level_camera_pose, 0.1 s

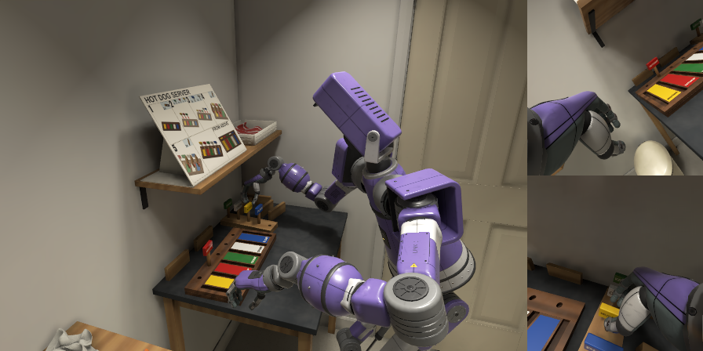R -81 658 1455, -14 94 -31, -91 0 42, 29, tips 15 25 124, 21 68 125, 4 69 125, -13 68 121. L -63 650 758, -23 97 11, 88 26 -39, 25, tips 15 -27 124, 21 -67 125, 4 -67 126, -13 -67 122. Base. Camera 792, -1 34 94, 100 2 0
R480665614486594469409500542029t500500500i500500500m500500500r500500500 L484663440477597511588526461025t500500500i500500500m500500500r500500500 B500500500

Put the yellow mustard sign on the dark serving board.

R480666614486594469409500542029 L484662440477597511588526461025i500501500
